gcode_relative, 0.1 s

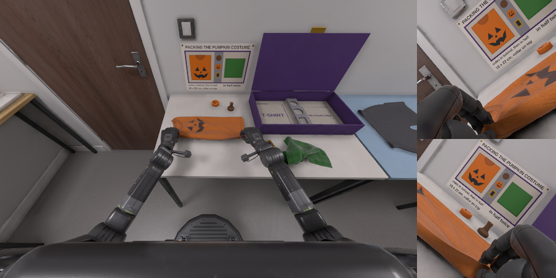R 540 -189 827, 55 15 -82, 79 21 57, 0, tips 17 47 121, 21 60 127, 3 53 124, -13 49 122, -28 51 110. L 544 172 826, 57 0 -82, -82 0 -57, 0, tips 16 -47 121, 22 -59 126, 5 -55 125, -12 -51 122, -28 -52 109. Base. Head 0 52. Camera 72 -1 1420, 61 0 -80, 0 -100 0

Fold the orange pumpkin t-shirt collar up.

T1 G91 G1 X-1.6 Y-0.1 Z0.2
T2 G91 G1 X-1.3 Y0.1 Z0.9 A-0.5 B-0.5 C0.0 S0.0
